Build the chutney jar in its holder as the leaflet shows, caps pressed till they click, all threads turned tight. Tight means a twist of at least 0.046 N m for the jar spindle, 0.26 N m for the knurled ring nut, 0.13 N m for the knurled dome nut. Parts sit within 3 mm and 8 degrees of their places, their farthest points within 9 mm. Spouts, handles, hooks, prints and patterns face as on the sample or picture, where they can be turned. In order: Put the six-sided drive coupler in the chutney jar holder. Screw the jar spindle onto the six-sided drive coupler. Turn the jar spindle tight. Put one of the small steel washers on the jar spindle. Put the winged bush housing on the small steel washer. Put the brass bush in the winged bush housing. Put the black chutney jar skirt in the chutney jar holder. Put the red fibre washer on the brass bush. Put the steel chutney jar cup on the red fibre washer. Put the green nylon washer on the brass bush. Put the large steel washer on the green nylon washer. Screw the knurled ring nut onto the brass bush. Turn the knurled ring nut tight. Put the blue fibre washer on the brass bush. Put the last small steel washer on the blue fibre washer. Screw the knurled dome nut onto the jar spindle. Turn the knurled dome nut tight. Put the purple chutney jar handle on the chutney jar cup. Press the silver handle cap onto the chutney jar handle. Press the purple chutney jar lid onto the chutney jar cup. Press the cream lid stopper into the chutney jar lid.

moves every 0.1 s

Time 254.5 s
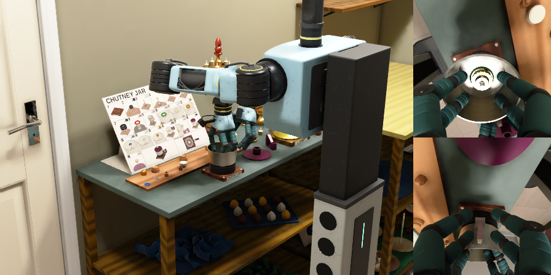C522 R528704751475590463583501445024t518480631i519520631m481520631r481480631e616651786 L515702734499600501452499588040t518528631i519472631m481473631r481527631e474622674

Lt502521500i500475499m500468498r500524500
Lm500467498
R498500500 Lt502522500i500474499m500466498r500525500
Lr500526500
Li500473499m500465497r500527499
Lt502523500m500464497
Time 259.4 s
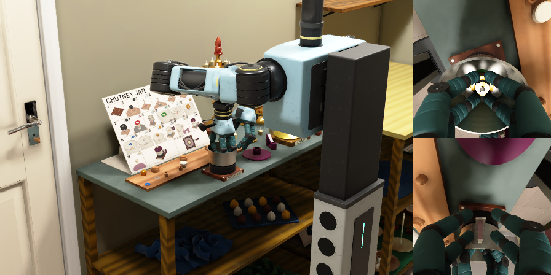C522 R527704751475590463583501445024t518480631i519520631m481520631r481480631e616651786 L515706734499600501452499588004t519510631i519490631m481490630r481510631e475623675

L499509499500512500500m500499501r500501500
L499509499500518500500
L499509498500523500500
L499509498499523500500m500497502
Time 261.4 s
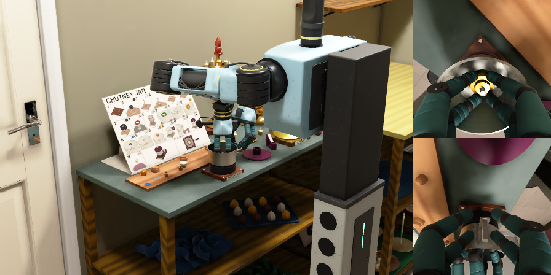C522 R527704751475590464583501445024t518480631i519520631m481520631r481480631e616651786 L515706734500600501501499600011t518514632i519487632m481491630r481512632e475623675

Lm500489504
L499511499499502500500t499499500i500511496r500495498
L499511498499506500500t499499500i500511496m500489504r500495498
L499511498499510500500t499498500i500511495m500488504
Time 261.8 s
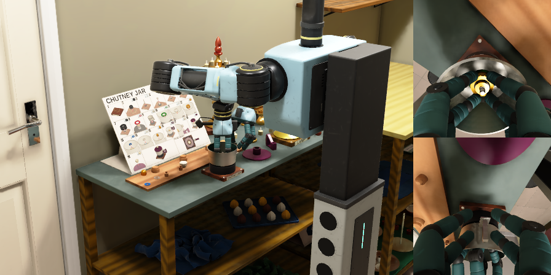C522 R527704751475590464583501445024t518480631i519520631m481520631r481480631e615651786 L515707734500600501504499600010t518513632i519487632m481491630r481512632e475623675

L499512498499514501500t499498500i500512495r500494498
L499512498499515501500t499497500
L499512498499512500500i500513495
L500512498499508500500
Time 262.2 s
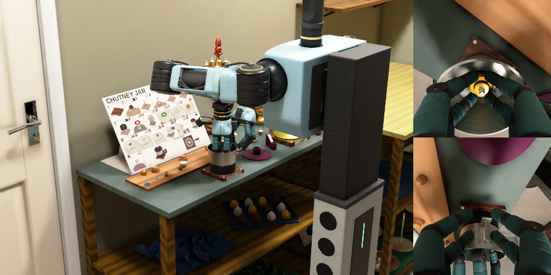C522 R527704751475590463583501445024t518480631i519520631m481520631r481480631e615651786 L515707734501600501516498599007t518511631i519488631m481485633r481511632e475622675

Lt499499500i500513495m500494502
Lm500497501r500494497
Li500513495m500498500r500493497
Lm500500499
Rt500499500i500501500m500501500r500499500 Lt499505500i500508496m500495499r500499498
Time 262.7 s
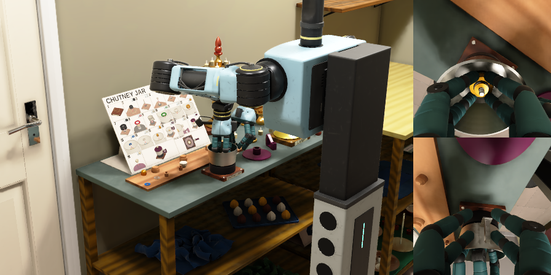C522 R527704751475590464583501445024t518480631i519520631m481520631r481480631e616651786 L515707734501600502518498598006t518510631i519488631m481484634r481511631e475622675

R500496499 L500509497t500507500i500507496m500495498r500500498
R501492499 L500506497t500508500i500506496r500501498
R501484499 L500503498t500509500i500504496m500493498r500502498
R502478498 L501501498t500509501i500502497r500502499
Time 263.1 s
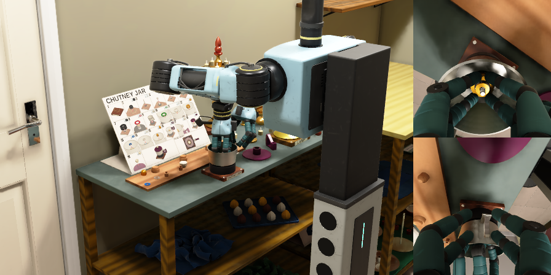C522 R528701751475590463583501445026t518479631i519521631m481521631r481479631e616650786 L514706734501600501519499598003t518511629i519492628m481487631r481512629e475622675

R502475497 L501500498t500510502i500499499m500491499r500503500
R503478498 Lt500511502i500497500m500489500r500503501
R503483500500502499500 Lt500511502i500496501m500488501r500504501
R504487503501506499500t500498500i500502500m500502500r500498500 L501501499i500495502m500487502
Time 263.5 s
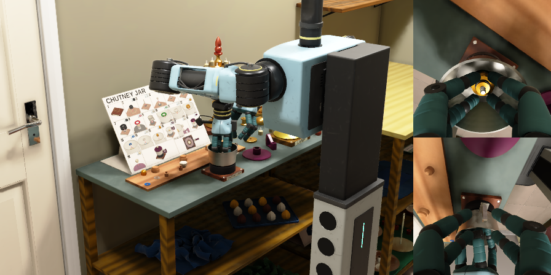C522 R528694751475590464583500444026t518479631i519521631m481521631r481479631e616648787 L515706734500600500519500598009t518515630i519490628m481488628r481515630e475622675

R508489512503518497500 L500499499t500509502i500495502m500486503r500503501
R512491522505531495500 L500497499t500501500i500498501m500495502r500499500
R517493533506545492500 L500489499t500496499i500504499m500503500r500493498
R520496540506555490500 L500480499t500491497i500511497m500511497r500488496
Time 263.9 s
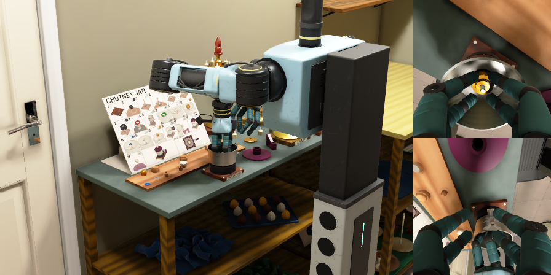C522 R532692759471593478559500419030t518477631i519523631m481523631r481477632e621645788 L515704734500600500519500598009t518514630i519489629m481486629r481512629e474621675

R521498544505560488500 L501471499t500490496i500512495m500514495r500487495
R522499545504563487500 L501468498t500503501i500493502m500495502r500506502
R522499546502564486500 L500472498i500489504
R522499547500564486500e499493503 L500479499r500509504
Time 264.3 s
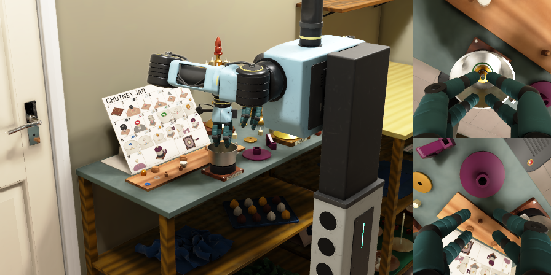C522 R539691774477597500495499400030t518477631i519523631m481523631r481477632e626642789 L515695734500600501519499598011t518514630i519487630m481486630r481513630e473617673

R521500548497564486500e496495503 L500488499
R521500548495563487500 L500494499r500502501
R521500547493562488500
R520499544492558490500
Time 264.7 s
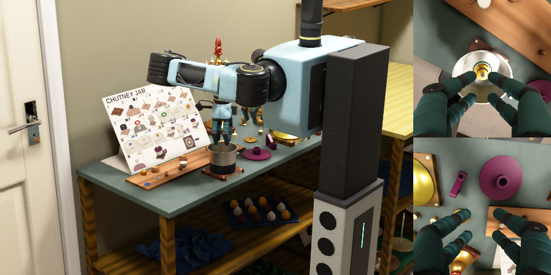C522 R545692790493600505432499426030t518477631i519523631m481523631r481477632e626641789 L515693734500600500519500598015t518515631i519484631m481484631r481516631e473615673

R516499535493547493500
R512499525495534495500
R507500514497519497500
hold
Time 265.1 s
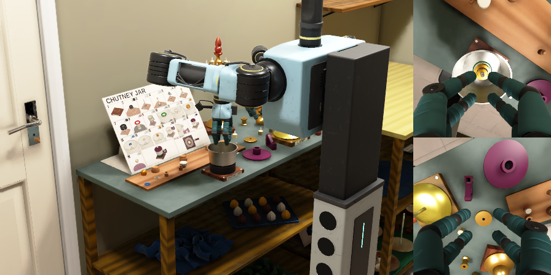C522 R549692798500600500410500456030t518477631i519523631m481523631r481477632e625640789 L515693734500600500519500598015t518515631i519484631m481484631r481516631e473615673

R501499501500503500500
hold
hold
hold
hold
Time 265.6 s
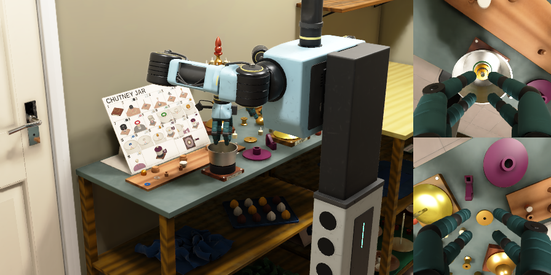C522 R549691798500600500410500457030t518477631i519523631m481523631r481477632e626640789 L515693734500600500519500598015t518515631i519484631m481484631r481516631e473615673

Lt500501501i500499500
Lt500508503i500492502m500493503r500507502
Lt500524505i500476505m500477505r500523505
Lt500536502i500461502m500461502r500539502
Lt500540497i500458498m500458498r500542498
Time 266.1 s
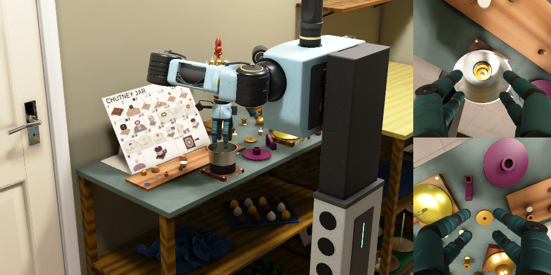C522 R549691798500600500410500457030t518477631i519523631m481523631r481477632e626640789 L515693734500600500519500598071t518545635i519457636m481457635r481542636e473615673

Lt501528496m500469496r500531496
Lm500483496r500517496
Li500493498
hold
Lt500495499i500504499m500505499r500495499
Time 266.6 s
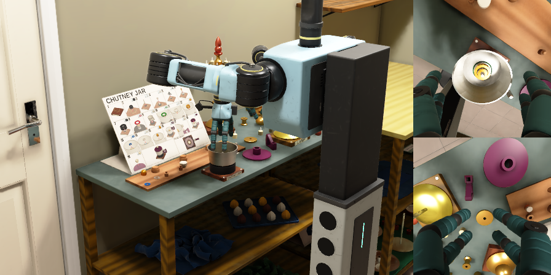C522 R549691798500600500410500457030t518477631i519523631m481523631r481477632e626640789 L515693734500600500519500598112t519566632i519435632m481434631r481566631e473615673

L498500497t500488500i500511500m500512500r500488500
L494500496500501500500i500511500m500512500
L488499493500502499500t500489500i500511500m500511500r500489500
L482499490500503498500t500489500i500510500m500511500r500490500
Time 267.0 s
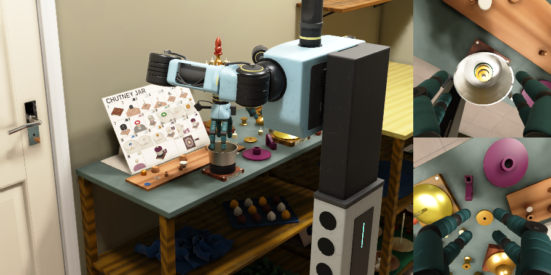C522 R549692798500600500410500457030t518477631i519523631m481523631r481477632e626640789 L513693733500600500520500598091t519553632i519446632m481447631r481554632e473615672

L477499487499503498500t500489497i500510499m500511497r500490498
L475499486499503497500t500489490i500510494m500511491r500490493e490497479
L474499485499503497500t500485483i500511488m500514485r500488487
L474499485499503497500t500486484i500516483m500515484r500484483
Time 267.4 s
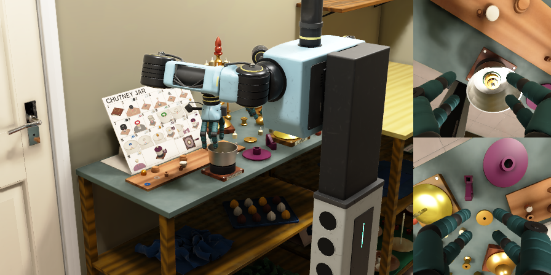C522 R549691798500600500410500457030t518477631i519523631m481523631r481477632e626640789 L506692729504600499523500597062t520537622i519459627m481461624r481541626e469615665

L473499485499503498500t499489488i500514485m500512487r500486486
L473499486499503498500t499491493i500511488m500509490r500490489
L473499486499503498500t500492496i500508492m500508494r500492493
L474499486499503498500t500492498i500508496m500509497r500492496
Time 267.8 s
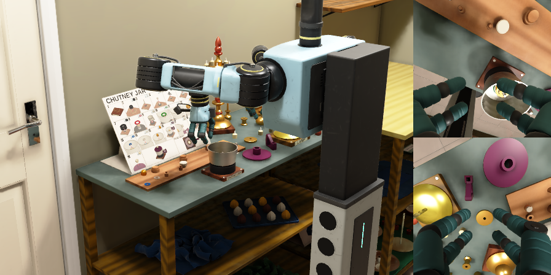C522 R549691798500600500410500457030t518477631i519523631m481523631r481477632e626640789 L497692725506600498527500596033t518523610i519474611m481475610r481526611e467615658

L474499485499503498500i500508498m500503499r500492498
L474499485499503498500m500505499
L474499486499503497500i500502499r500498499
L474499486499503497500t500497498i500504497m500507497r500496497
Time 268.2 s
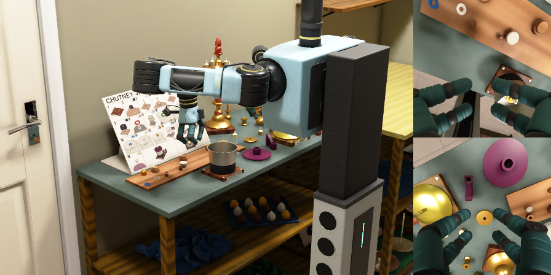C522 R549691798500600500410500457030t518477631i519523631m481523631r481477632e626640789 L489692721509600497530500595021t519518609i519481609m481481609r481519609e465615651

L474499486499503497500t500500501i500501500m500501500r500499500
L474499485499503498500t500501501
L474499485499503498500
L474499486499504498500
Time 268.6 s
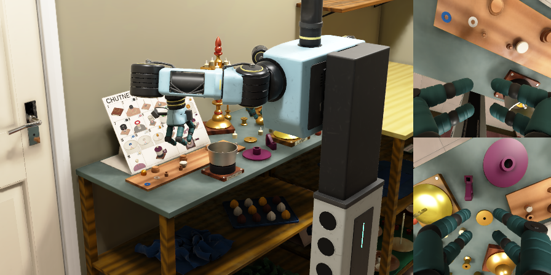C522 R549691798500600500410500457030t518477631i519523631m481523631r481477632e626640789 L481692716512599496533500594020t519518609i519482609m481482609r481518609e464616645

L473499486499503498500
L474500486499503498500
L474504486499503498500
L474511486499503498500
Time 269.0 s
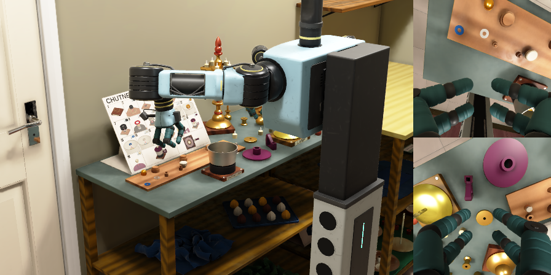C522 R549691798500600500410500457030t518477631i519523631m481523631r481477632e626640789 L472692712515599494536500593020t519518609i519482609m481482609r481518609e464617641

L473525486499503498500
L474538486499503498500
L475549486499504498500e501520506
L476551487499503498500e502521509
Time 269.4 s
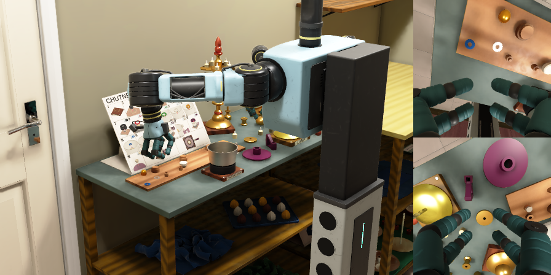C522 R549691798500600500410500457030t518477631i519523631m481523631r481477632e626640789 L464702708517598492540500592020t519518609i519482609m481482609r481518609e464621640

L480544489499503499500e502517510
L486533491
L493519495500501500500
L497509497
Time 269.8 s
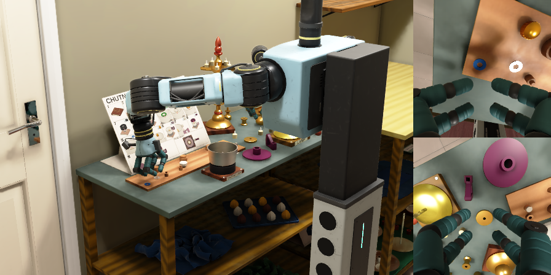C522 R549691798500600500410500457030t518477631i519523631m481523631r481477632e626640789 L459714705519598491542500591020t519518609i519482609m481482609r481518609e465626643

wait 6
L501499500
hold
hold
L501500499
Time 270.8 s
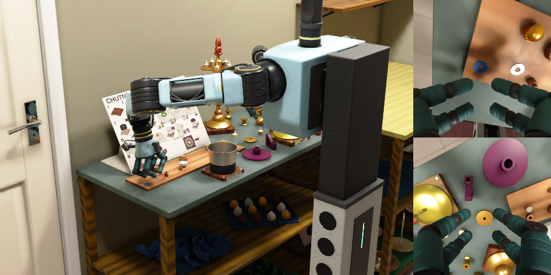C522 R549691798500600500410500457030t518477631i519523631m481523631r481477632e626640789 L458715705519598491542500591020t519518609i519482609m481482609r481518609e465626643

L500502498
L500505498
L500507498
L500507498
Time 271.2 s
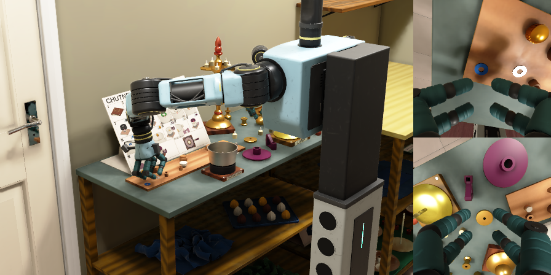C522 R549691798500600500410500457030t518477631i519523631m481523631r481477632e626640789 L458717704519598491542500591020t519518609i519482609m481482609r481518609e465627643

L501507498
L501507499
L501507499
L501506499
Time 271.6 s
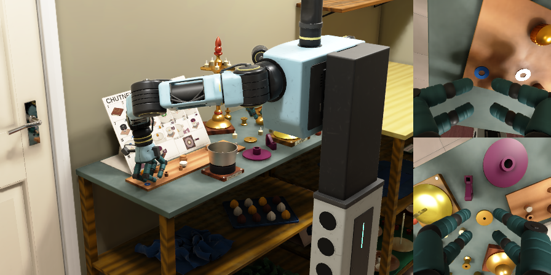C522 R549691798500600500410500457030t518477631i519523631m481523631r481477632e626640789 L458719704519598491542500591020t519518609i519482609m481482609r481518609e465628644

L500506499
L500506499
L500507499
L501507499
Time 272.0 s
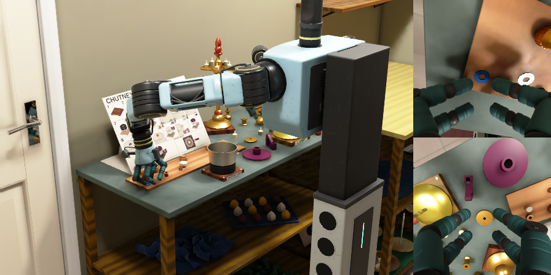C522 R549691798500600500410500457030t518477631i519523631m481523631r481477632e626640789 L458721704519598491542500591020t519518609i519482609m481482609r481518609e465629644

L501507499
L501505500
hold
L500499499
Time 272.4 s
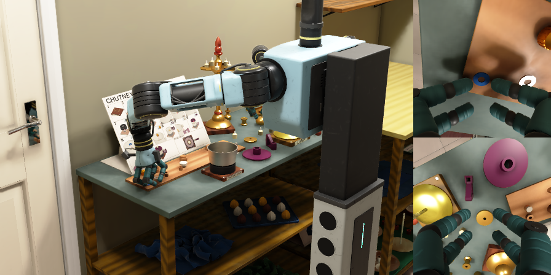C522 R549691798500600500410500457030t518477631i519523631m481523631r481477632e626640789 L458722704518598491542500591020t519518609i519482609m481482609r481518609e465630645

hold
hold
hold
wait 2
Lt500495500i500505500m500505500r500495500
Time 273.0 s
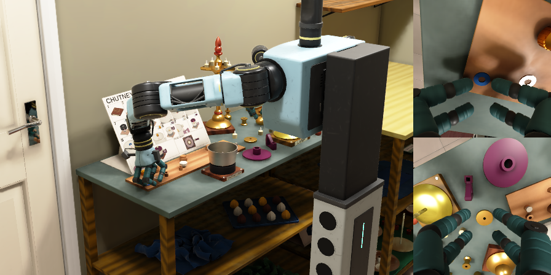C522 R549691798500600500410500457030t518477631i519523631m481523631r481477632e626640789 L458722704519598491542500591020t519518609i519482609m481482609r481518609e465630645

hold
Lt500495500i500505500m500505500r500495500
L501500499t500495500i500505500m500505500r500495500
Lt500495500i500505500m500505500r500495500
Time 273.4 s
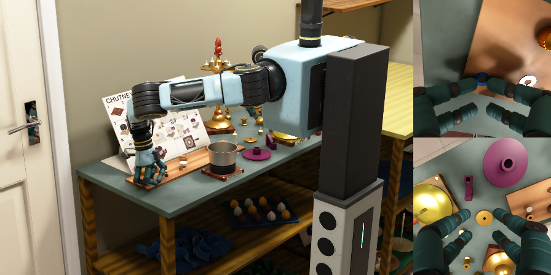C522 R549691798500600500410500457030t518477631i519523631m481523631r481477632e626640789 L458722704519598491542500591009t519512609i519487609m481487609r481512609e465630645

Lt500499500i500501500m500505500r500495500
Lt500500499i500500499m500505500r500495500
Lm500505500r500495500
Lt500498499i500502499m500500499r500500499
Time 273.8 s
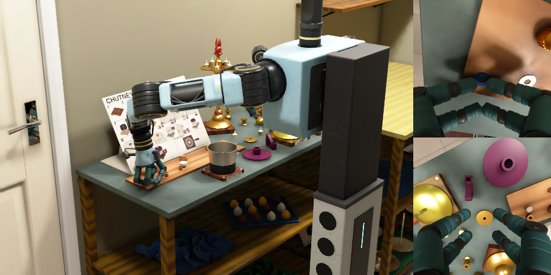C522 R549691798500600500410500457030t518477631i519523631m481523631r481477632e626640789 L458722704519598491542500591010t519512609i519487609m481493609r481507609e465630645

Lt500497499i500505498m500502498r500499498
Lt500496498i500506497m500503497r500497497
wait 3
L501498499
L501496499
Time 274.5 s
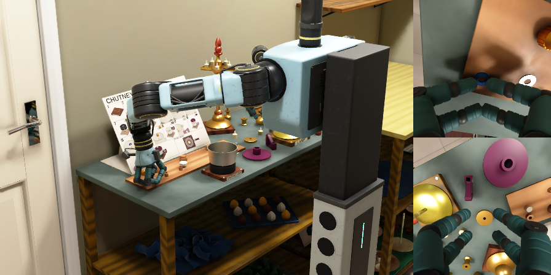C522 R549691798500600500410500457030t518477631i519523631m481523631r481477632e626640789 L458722704519598491542500591009t519512610i519487610m481493608r481506608e465630645

L500493499
L500489500
L500482500
L502474500500501500500
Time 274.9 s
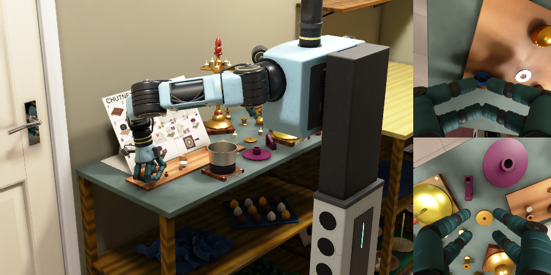C522 R549691798500600500410500457030t518477631i519523631m481523631r481477632e626640789 L458718704519598491542500591009t519512610i519487610m481493608r481506608e465628644

L505466500500504500500
L512461503500509500500
L526459507500519499500
L541459513500531499500
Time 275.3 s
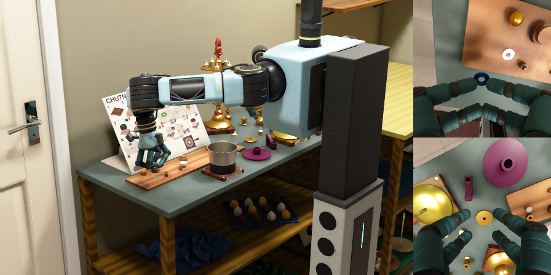C522 R549691798500600500410500457030t518477631i519523631m481523631r481477632e626640789 L462706706517598490553500585009t519512610i519487610m481493608r481506608e464623641

L554461519499542500500
L562465523499549500500
L567474526499553500500e506488543
L568483527499554499500e511490550
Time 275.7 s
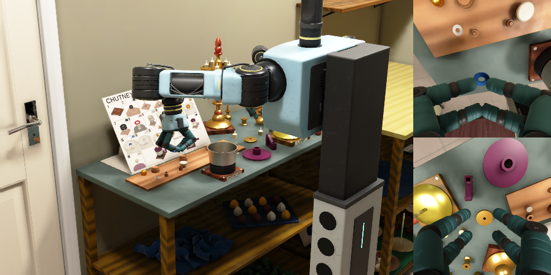C522 R549691798500600500410500457030t518477631i519523631m481523631r481477632e625640790 L481696713509598482588501547009t519512609i519487610m481493608r481506608e465619649

L568491529500555499500
L567498529500554499500
L565507529500553499500
L561516528500549499500
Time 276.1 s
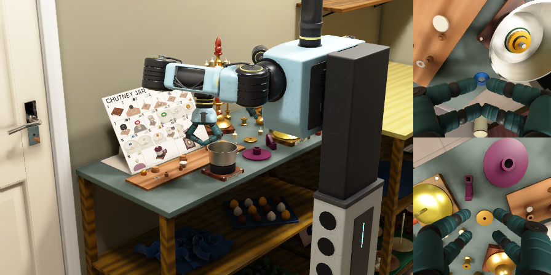C522 R549691798500600500410500457030t518477631i519523631m481523631r481477632e625640790 L502696723497598479599500489009t519512609i519487610m481493608r481506608e470618667

L549520523500540499500
L536520517501529500500
L520514509
L509507503501508500500
